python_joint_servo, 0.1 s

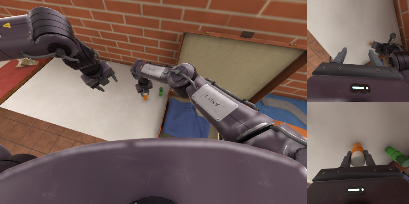R joints 77 -18 -127 29 -61 22 -56, 563 46 69, 0 1 -100, 39 -92 0, 39. L joints 125 54 -116 125 -75 4 19, 452 206 335, 27 -1 -96, 60 -78 18, 69. Torso joints 822. Base. Camera 122 0 735, 48 -2 -88, -4 -100 0
right.servo_j([1.350, -0.320, -2.224, 0.508, -1.063, 0.376, -0.973])
right.gripper.move(0.039)
left.servo_j([2.178, 0.935, -2.017, 2.189, -1.308, 0.063, 0.327])
left.gripper.move(0.069)
torso.move(0.822)
base.move(0.000, 0.000, 0.000)

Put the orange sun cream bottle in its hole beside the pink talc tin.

right.servo_j([1.366, -0.308, -2.209, 0.534, -1.071, 0.367, -0.969])
right.gripper.move(0.035)
